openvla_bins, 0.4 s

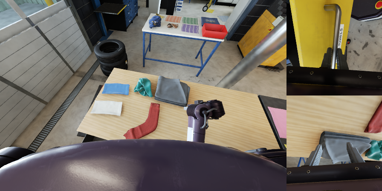R 310 84 632, 0 13 99, -100 0 0, 60. L -373 640 619, 19 -21 96, -18 95 24, 12. Base. Head 0 58. Camera 1573, 0 -53 -85

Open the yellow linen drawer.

128 128 128 128 128 128 139 126 134 124 122 127 128 0 128 128 128 128 128
